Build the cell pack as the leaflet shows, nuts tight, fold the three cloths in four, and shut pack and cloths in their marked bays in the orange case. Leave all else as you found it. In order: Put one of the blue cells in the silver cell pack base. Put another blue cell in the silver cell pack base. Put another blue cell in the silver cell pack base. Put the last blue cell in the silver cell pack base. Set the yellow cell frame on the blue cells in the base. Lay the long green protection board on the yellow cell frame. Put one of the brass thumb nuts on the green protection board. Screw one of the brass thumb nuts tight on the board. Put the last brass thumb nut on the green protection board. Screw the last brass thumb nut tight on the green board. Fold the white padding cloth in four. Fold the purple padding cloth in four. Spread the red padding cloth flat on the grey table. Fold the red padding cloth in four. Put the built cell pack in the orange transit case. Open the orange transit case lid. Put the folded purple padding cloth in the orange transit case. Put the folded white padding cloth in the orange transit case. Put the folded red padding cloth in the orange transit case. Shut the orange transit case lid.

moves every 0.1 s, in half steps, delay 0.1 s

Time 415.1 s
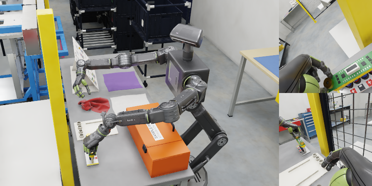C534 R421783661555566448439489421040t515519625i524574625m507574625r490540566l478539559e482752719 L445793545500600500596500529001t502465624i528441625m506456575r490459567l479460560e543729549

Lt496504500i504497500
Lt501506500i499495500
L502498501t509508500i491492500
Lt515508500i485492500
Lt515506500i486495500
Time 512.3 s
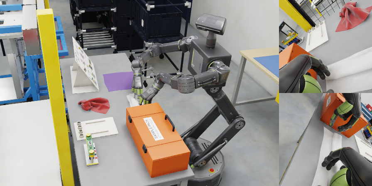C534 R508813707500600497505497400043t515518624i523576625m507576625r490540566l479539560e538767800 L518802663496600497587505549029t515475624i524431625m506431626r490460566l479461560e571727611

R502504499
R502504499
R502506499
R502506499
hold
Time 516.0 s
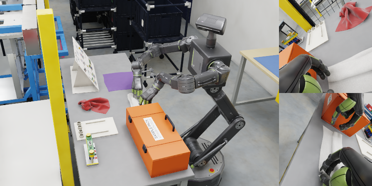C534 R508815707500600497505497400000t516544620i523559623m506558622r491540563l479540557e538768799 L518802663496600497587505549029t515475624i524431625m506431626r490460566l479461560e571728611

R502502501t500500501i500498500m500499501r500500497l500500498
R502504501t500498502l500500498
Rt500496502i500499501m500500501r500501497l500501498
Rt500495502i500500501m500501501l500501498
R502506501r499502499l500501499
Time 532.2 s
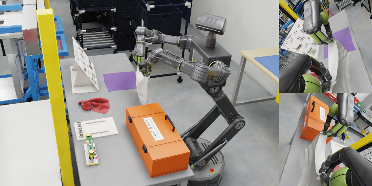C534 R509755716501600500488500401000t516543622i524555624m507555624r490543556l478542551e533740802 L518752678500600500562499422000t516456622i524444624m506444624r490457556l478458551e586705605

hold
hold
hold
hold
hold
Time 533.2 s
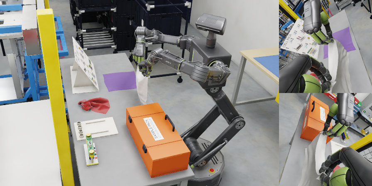C534 R509755716501600500488500401000t516543622i524555624m507555624r490543556l478542551e533740803 L518752678500600500562499422000t516456622i524444624m506444624r490457556l478458551e586705605

R502502499 L502502499
R502508499 L502508499
R504514501 L504516501
R504520501 L504520501
R502524501 L504522501
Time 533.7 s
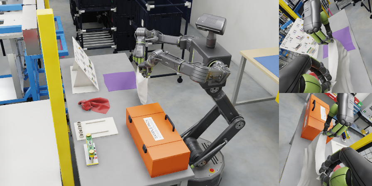C534 R509757716500600500488500401000t516543622i524555624m507555624r490543556l478542551e533741803 L519755678501600500562499422000t516456622i524444624m506444624r490457556l478458551e585706605

R502524501 L504524501
R504522501 L504524501
R504524499501500502500 L504524499
R502522499 L502522499e498506499
R499522498 L499522498e496504501
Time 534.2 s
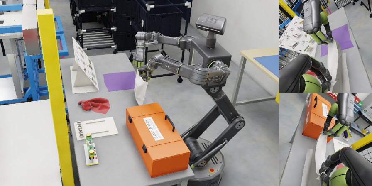C534 R509764716500600500488500401000t516543622i524555624m507555624r490543556l478542551e534745804 L519762678501600500562499422000t516456622i524444624m506444624r490457556l478458551e585709604

R493520498 L493518498
R489516497 L488518495
R484514494e496498493 L484516494
R481514493e495498491 L484514494
R482512495e498508492 L484512494
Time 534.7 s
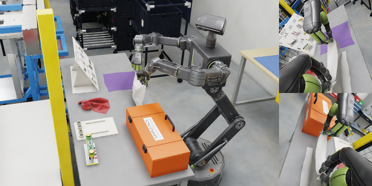C534 R505770715500600500488500401000t516543622i524555624m507555624r490543556l478542551e534747804 L515768677501600500562499422000t516456622i524444624m506444624r490457556l478458551e583711604

R484512496 L482514495
R484516496 L482516495
R484516494 L484516496
R484514494 L484516496
R484514494 L484516494501500502500
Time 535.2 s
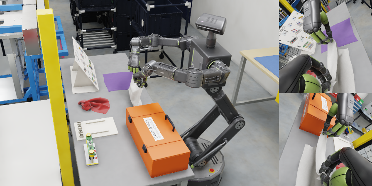C534 R500775714500600500488500401000t516543622i524555624m507555624r490543556l478542551e533749802 L510772675501600500562499422000t516456622i524444624m506444624r490457556l478458551e580714606

R484516494 L486516494
R484516494 L486516494
R484516496 L484516496
R484514496 L484514496
R484514494 L486516494
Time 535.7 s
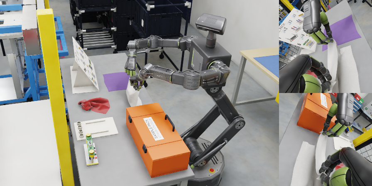C534 R495780712500600500488500401000t516543622i524555624m507555624r490543556l478542551e532751799 L505777674500600500562500422000t516456622i524444624m506444624r490457556l478458551e577719607

R484516494 L486516494
R484516494 L484516496
R484516496 L484516496
R484516496 L486516494
R484516494 L486516494
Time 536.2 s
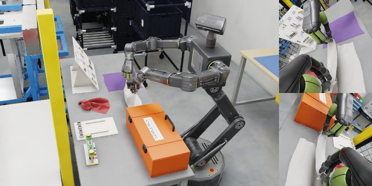C534 R490784711500600500488500401000t516543622i524555624m507555624r490543556l478542551e531753796 L500782673500600500562500422000t516456622i524444624m506444624r490457556l478458551e574723609

R484514494 L484514494e489508512
R484514496 L484516496
R484514496 L484514496
R486512494 L486514496
R491510497 L491510497
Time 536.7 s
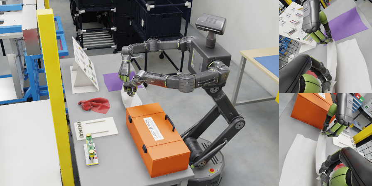C534 R485789710500600500488500401000t516543622i524555624m507555624r490543556l478542551e531755792 L495787671500600500562500422000t516456622i524444624m506444624r490457556l478458551e571726611

R493506498 L495506497
hold
L502498499
hold
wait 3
R505500503 L505500503
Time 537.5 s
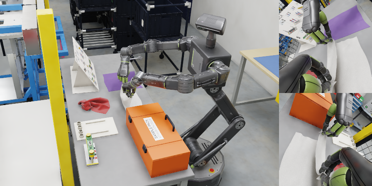C534 R483791709500600500488500401000t516543622i524555624m507555624r490543556l478542551e530755791 L493788671500600500562500422000t516456622i524444624m506444624r490457556l478458551e570728612

R510502505500498500500 L510502505500502500500
R513504509500496500500 L513504509500506500500
R516506512500494500500 L516506510500508500500
R519508513500494500500 L518508511500508500500
R518508511500496500500e504498513 L520510511500508500500
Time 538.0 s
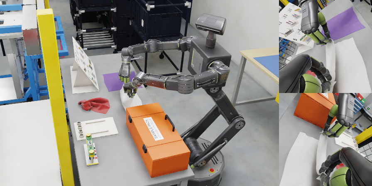C534 R486792711500600500491500400000t516543622i524555624m507555624r490543556l478542551e531756793 L496790673500600500559500419000t516456622i524444624m506444624r490457556l478458551e570729612

R517508509500496500500e503498511 L518510511500508500500
R517510509500496500500 L517510509500506500500
R519512507 L519512507
R517514507 L518514505
R516514506 L516512506
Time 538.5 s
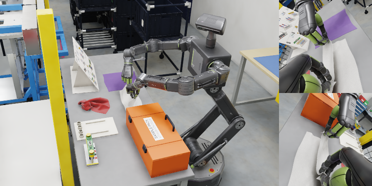C534 R490796714500600500494500400000t516543622i524555624m507555624r490543556l478542551e533757797 L500794675500600500554500416000t516456622i524444624m506444624r490457556l478458551e571730610

R518514503 L516512506
R518514503 L518514503
R518514503 L518514503
R518514503 L518514503
R518514505 L518514503
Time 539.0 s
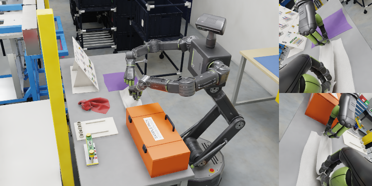C534 R494800715500600500494500400000t516543622i524555624m507555624r490543556l478542551e535760800 L504798676500600500554500416000t516456622i524444624m506444624r490457556l478458551e572731609

R518514505 L518514505e500498500
R516514504 L518514505
R516514504 L516512506
R516514504 L516514504
R516514504 L516516504
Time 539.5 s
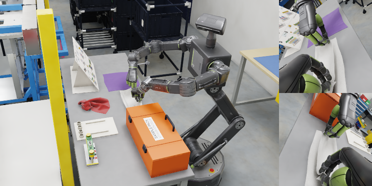C534 R498805716500600500494500400000t516543622i524555624m507555624r490543556l478542551e537762803 L508803678500600500554500416000t516456622i524444624m506444624r490457556l478458551e573731608

R513516502 L514516504
R511518501 L509518502
R506518500 L506520500
R504520501 L506520500
R504520501 L504518501
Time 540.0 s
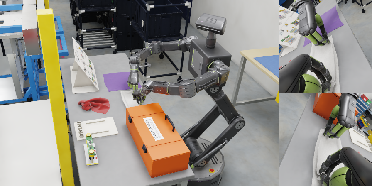C534 R500810716500600500494500400000t516543622i524555624m507555624r490543556l478542551e539764804 L511808678500600500555500416000t516456622i524444624m506444624r490457556l478458551e573733608

R504514501 L504514501
R502508501 L504508499
L502502499
R502500499
hold
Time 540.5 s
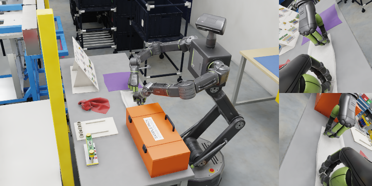C534 R501814717500600500494500400000t516543622i524555624m507555624r490543556l478542551e540766804 L511811678500600500555500416000t516456622i524444624m506444624r490457556l478458551e573735608

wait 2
R502498501498490501500 L504500499501504502500
R502498501494480500500t501511495i498494498m499494497 L503500497503506503500t501488495
R501500504494480500500t501507498i499497499m499496499r500499502l500500501 L505500494505504503500t501493498i499505499m500504498r500501502l500501501
R500500506496486501500t500495500i500503500m500503500r500499504l501498505 L505500494503504503500t500504501i500498500m500498500r500501504l501501502
R502498506498492501500t500488502i500507501m500507501r501497507 L505500494t499512502i500494501m500494501r500501506l501502507
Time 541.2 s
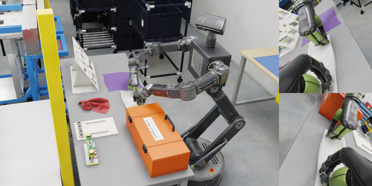C534 R501814717500600497505497400000t516543622i523556624m506555624r490543556l478542551e540767804 L511812678499600502552502415000t516457622i524443625m506444624r490458556l478458551e574737607

R502498508t499487502i500507501m500508501r500498507l501498506 L505498494t499514502i500493501m500493501r500501505l500502505
R500498508t499488502i500508501m500508501r500499505 L506498492t499513502i500492501m500492501r500500502l500501503
R500498508t500492500i500506500m500506500l500500503 L506498492r500500502l500500502
R502498508t500494500i500505500m500505500r500500502 L506498492t500506500i500495500m500495500r500500502
R502498508t500495500i500504500m500504500 L506498494i500496500m500496500
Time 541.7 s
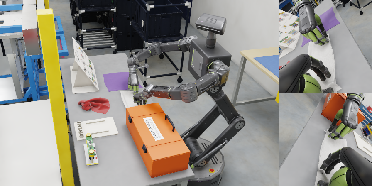C534 R500814719500600496508496400022t515528624i523566625m506565625r490540565l479539559e540767805 L512812676498600502551503414022t515472625i523435626m506435625r490459563l478461557e575738605

R500498506t500495500i500505500m500505500 L506498494t500505500i500495500m500495500r500500502l500500501
R500498506t500495500i500505500m500505500 L505498494t500504500i500496500m500496500
R502498508t500495500i500505500m500505500 L505498494t500506500i500495500m500494500r500501501e501496498
R502496508t500496500i500504500m500504500 L505498494i500496500r500501501l501500501e500496500
R502488506t500497500 L505488494i500497500
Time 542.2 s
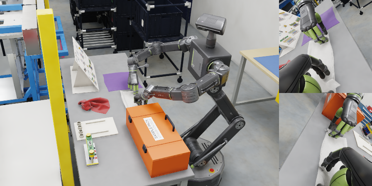C534 R500814721500600496508496400037t515521624i523573625m506573625r490540566l479539559e541767806 L513812674498600503551503414035t515478624i524428626m506428625r490459565l478461559e576738604

R501478504t500498500i500502500m500502500 L503476495t500502500i500498500m500498500
R502474501 L503474497
R501472502 L501472498
R498472501502498499500e491480497 L499472498500498500500
R498474501e490482495 L498472499499496498500
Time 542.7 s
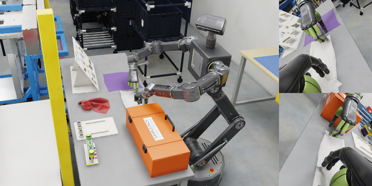C534 R500809722500600496508496400043t515518624i523576625m506576625r490540566l479539559e541765807 L513807673498600503551503414043t514482624i524424626m506424625r490460566l479461560e578735603

R496474499 L497474497
R496474499502498501500 L497474497498496499500
R496472499 L495472497
R496472499502498499500 L497472497498496499500
R496472499502498499500 L495472497
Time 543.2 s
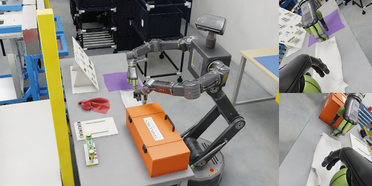C534 R498802722500600498510498401043t515518624i523576625m506576625r490540566l479539559e539761806 L512800672499600501554501416043t514482624i524424626m506424625r490460566l479461560e578731603

R495472497502498501500 L495474497500496500500
R496476499 L497476497500496500500e497482505
R496478499 L497478497498498499500e497484505
R500486500502498499500 L500486500e499494502
hold
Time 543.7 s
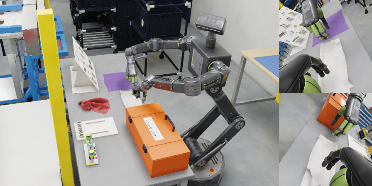C534 R497796722500600499511499401043t515518624i523576625m506576625r490540566l479539559e537758804 L510793671500600500557500418043t514482624i524424626m506424625r490460566l479461560e578726604

R502498499500500500500
L502498499
Rt500501500 Lt501499500i500501500m500501500
R505506496496500501500t501506500i500497500m500497500r500500499 L504506505503498503500t501494499i500504499m500503499r500500499l500500499
R506514492494500500500t500504500i500496500m500495500r500501500 L507514508506496505500t500496500i500504500m500505500r499500500l500501500
R507518489491500498500t501505500i500497500m500497500r500500499 L507520510508496506500t500495499i500503499m500503499r500500499
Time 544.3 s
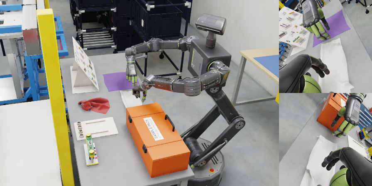C534 R497797721500600498512498401039t515521624i523575625m506575625r490540566l479539559e537758804 L510794672499600501557501418038t515479624i524427625m506426625r490460566l479461559e578727603

R509520487489500499500t500503500i500496500m500496500r500500501 L508524512509496508500t500498500i500504500m500503500r500500501
R510522484489500499500t500502500i500499500m500499500r500500501 L510526514511496507500t500500501i500501500m500501500
R510524484489500499500t500507499i500496499m500496499r500500498l500500498 L508526514511496507500t500495500i500503500m500503500r500499498l500499498
R508524485487500500500t500503500i500495500m500495500r500500499l501500500 L508526514508494506500t500497500i500504500m500504500r500499500l500499500
R509524487489500499500t500503500i500496500r500500501l500500501 L508528514508494506500t500496500e495510504
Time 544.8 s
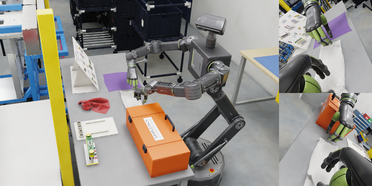C534 R499803717501599488512488401027t515527624i523570625m506569625r490540565l478539558e539764804 L511801676493599510560512421029t515475624i524431625m506430625r490460565l479461559e579731602

R508528491491500498500i500497501m500496501r500500501 L508530512506498506500t500497500i500504500m500504500r500500501l500500501e495510504
R505532494t500501500i500499500m500499500 L506532506503498503500i500501500m500501500e492516507
R503532497t500508498i500496499m500497498r500500498l500500498 L505532503502498501500t501491498i500504499m500504499r500500498l500500498e492518507
R504526499t500502499i500498499m500498499r500500499l501500500 L502526501t500498500i500501500m500501500r500501500l501500500
R502512499t500508498i500495499m500495499r500500498l501500498 L502514499t500492498i499504499m500504499r500500498l501500499
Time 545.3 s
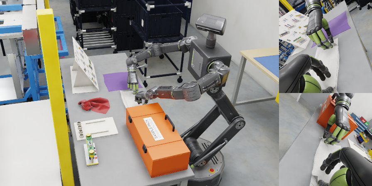C534 R500812715502599483512483402017t515532623i523564625m506564624r490540565l478539559e541769804 L512810678489598514562517423017t516468623i524436625m506435624r490459565l478461559e578734603

Rt501512496i499493498m500493498r500500497l501500497 Lt499500500i500499500m501500500r500500501l500500501
Rt500495502i500503501m500502501r500500501l500500501 Lt499504501i500498501m500499501
Rt499492503i500504502l500500502
Rt499490503i501505502r500500502l500500502 Lm500499501
Rr500500501l500500501
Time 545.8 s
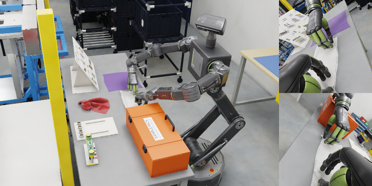C534 R500813715502599483512483402018t515531624i523564626m506564625r490540565l479539559e541770804 L512812678489598514562517423020t515470624i523435626m506435625r490460566l478461559e578735603

R502500499 L502500501
R502504499 L502502501
R504506499 L502504501
L502502501
R502502499 L502500501
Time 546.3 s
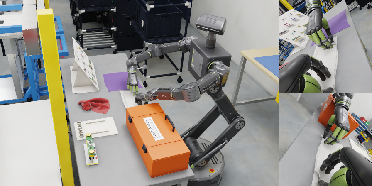C534 R500814715502599483512483402020t515529624i524565626m506564625r490540566l479539560e541770803 L512812678489598514562517423021t514471624i523435626m506435625r490460566l478461559e578736603

L502500501t501500500
R502500499
hold
R503500503t501499501 L502500499t501501500
R502500508 L503500497
R501500510t501498501 L502500493
R501500510 L502500493
R501500510 L502500493t500502501
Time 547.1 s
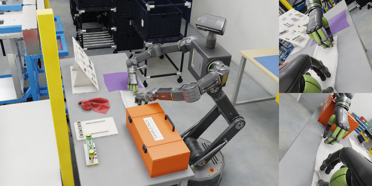C534 R500814716502599483512483402018t515531624i524565626m506564625r490540566l479539560e542770804 L512813677489598514562517423020t516470624i523435626m506435625r490460566l478461559e578736603

R501500510t500496500 L504500493
R502500512 L504500493t499503501
R502500512t500496500 L502500493t498504501
R501500510t500496501 L502500493t498505501
R501500510 L502502493
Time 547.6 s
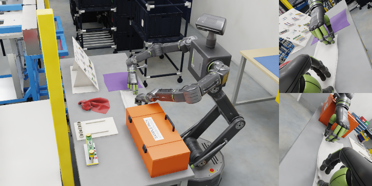C534 R500814719502599483512483402020t515530624i524565626m506564625r490540566l479539560e543770806 L512813675489598514562517423019t516469624i523435626m506435625r490460566l478461559e579737601

R499502511 L502502493t498505501
R501502510t500496501 L502500491t498506501
R501502510t499495501 L502502491
R501502510 L502502491
R499502511t499494501 L503502491t498506501
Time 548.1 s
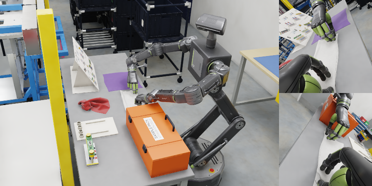C534 R499814721502599483512483402019t515530624i524565626m506564625r490540566l479539560e543770807 L512813674489598514562518423020t516470624i523435626m506435625r490460566l478461559e581738600

R499502511 L503502491
R501502510t499493501 L502502493t498507501
hold
hold
Rt500492502
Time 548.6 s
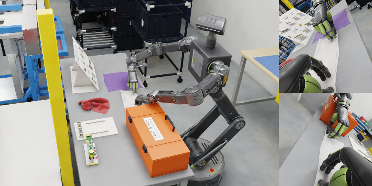C534 R499814723502599483512483402019t515531624i524565626m506564625r490540566l479539560e544769809 L512813672489598514562518423020t516470624i523435626m506435625r490460566l478461559e582739599

Lt497507501
R501496502 L501496498t497508501
R501488502t500491501 L501484498
R500474500t500495500 L502472499t498506500
R502462499498500501500t500502499 L502460501t501499500
R503460495500500500500i500502500m500502500 L502454499t502495499
R500464485502498501500t500504499 L503452495498498499500t502494500
